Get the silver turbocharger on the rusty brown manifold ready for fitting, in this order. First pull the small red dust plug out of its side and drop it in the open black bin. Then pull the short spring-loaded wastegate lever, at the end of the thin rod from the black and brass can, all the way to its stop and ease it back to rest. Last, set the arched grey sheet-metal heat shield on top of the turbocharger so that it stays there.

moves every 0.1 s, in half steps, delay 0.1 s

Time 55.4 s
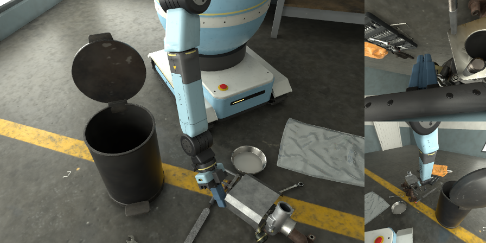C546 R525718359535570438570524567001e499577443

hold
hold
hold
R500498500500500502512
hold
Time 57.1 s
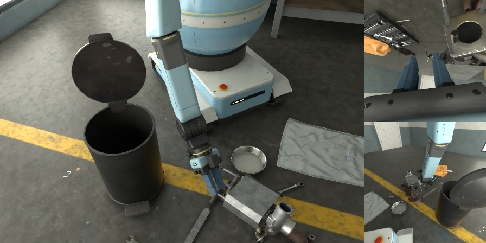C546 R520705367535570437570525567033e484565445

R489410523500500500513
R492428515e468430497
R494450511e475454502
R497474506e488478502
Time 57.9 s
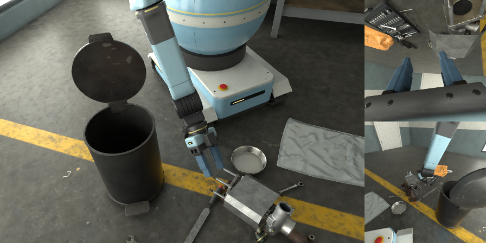C546 R518687372535570437570525567051e473543444

hold
hold
hold
hold
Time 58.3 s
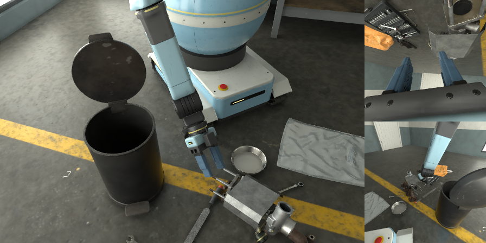C546 R518687372535570437570525567051e473543444

hold
hold
hold
hold
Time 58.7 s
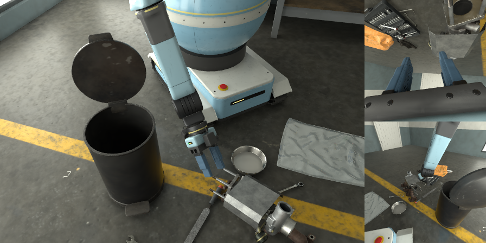C546 R518687372535570437570525567051e473543444

hold
hold
hold
hold
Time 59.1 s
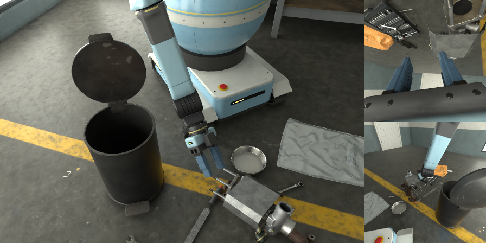C546 R518687372535570437570525567051e473543444

done
